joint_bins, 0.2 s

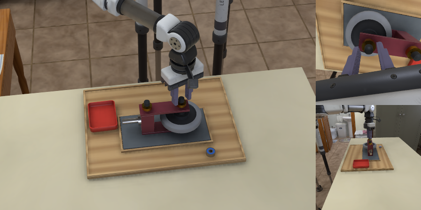R joints 40 107 -88 103 -73 88 20, 721 111 144, 0 0 -100, 67 -74 0, 34. Torso joints 603. Base. Camera 1763 281 1227, -67 -15 -73, -21 98 -1

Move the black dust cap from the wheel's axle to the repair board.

128 128 128 128 128 128 128 0 128 128 128 128
